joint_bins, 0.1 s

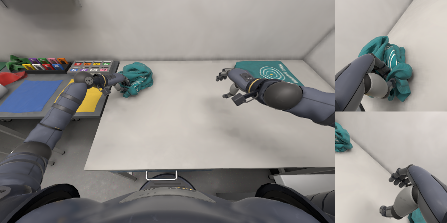R joints 82 79 -91 137 28 -46 68, 499 -233 1002, 40 12 -91, 87 24 42, 61, tips 15 9 124, 21 85 126, 4 85 125, -13 85 122, -28 87 110. L joints 32 41 -27 89 68 -54 -23, 622 236 864, 20 -16 -97, -75 61 -26, 2, tips 17 -47 119, 15 -65 125, 3 -61 124, -13 -58 122, -27 -59 109. Torso joints 676. Base. Head 0 56. Camera 122 0 1375, 56 0 -83, 0 -100 0

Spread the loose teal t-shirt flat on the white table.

128 128 128 128 128 128 128 162 128 128 128 128 128 128 128 128 128 128 128 128 128 128 128 132 128 130 134 126 125 136 0 128 128 128 128 128 128 128 128 128 128 128 128 128 128 128 128 128 128 128 128 128
